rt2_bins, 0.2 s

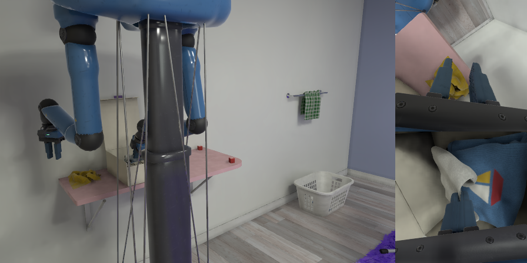R 437 -128 105, 57 0 -82, -82 0 -57, 2. L 387 287 195, 8 0 -100, 71 70 6, 30. Base. Camera -977 507 556, 78 -59 -21, -61 -79 -1

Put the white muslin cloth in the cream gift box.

0 120 128 122 130 136 128 246 128 128 128 128 128 128 174 128 128 128
